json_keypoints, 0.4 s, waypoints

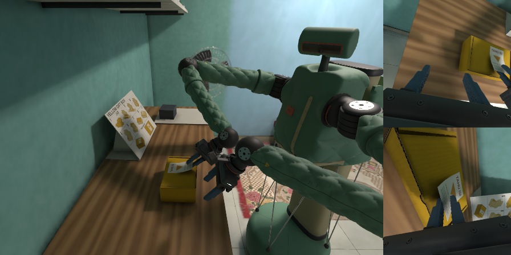R 702 25 103, 71 -26 -65, 61 -22 76, 15. L 714 266 169, 49 -32 -81, -33 -93 17, 70. Base. Camera 939 815 689, -26 -86 -44, -96 29 0
{"right": {"points": [617.0, 56.9, 181.2, 691.5, 29.1, 89.7, 713.0, 21.3, 116.2]}, "left": {"points": [655.3, 305.3, 266.4, 698.9, 224.6, 176.8, 728.9, 308.3, 161.5]}, "base": [0.0, 0.0, 0.000]}

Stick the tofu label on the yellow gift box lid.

{"right": {"points": [616.9, 57.2, 181.3, 691.5, 29.3, 89.8, 712.9, 21.5, 116.4]}, "left": {"points": [655.3, 305.6, 266.2, 698.9, 225.0, 176.7, 728.9, 308.7, 161.3]}}
